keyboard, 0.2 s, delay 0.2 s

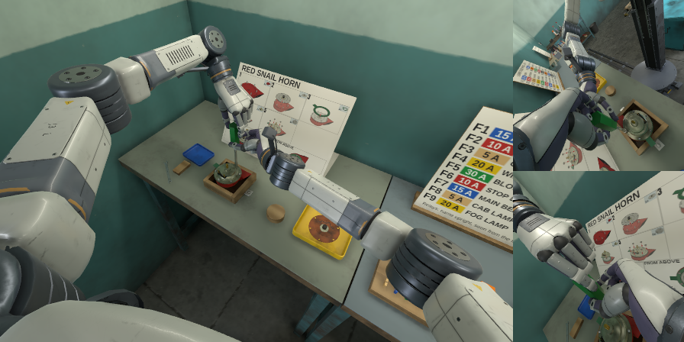R -63 478 555, -88 31 36, 38 0 93, 11, tips 15 27 124, 16 63 125, 7 44 68, -10 40 61, -21 39 55. L -64 436 555, 0 100 0, -66 0 75, 24, tips 15 -20 124, 16 -74 126, 6 -43 74, -9 -40 66, -22 -40 59. Base. Head 24 48. Camera 643, 0 74 67, 100 0 0

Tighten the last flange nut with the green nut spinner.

R> a1 w1 x11 middle 0 0 -1 little 0 1 -1 L> a1 w2 q23
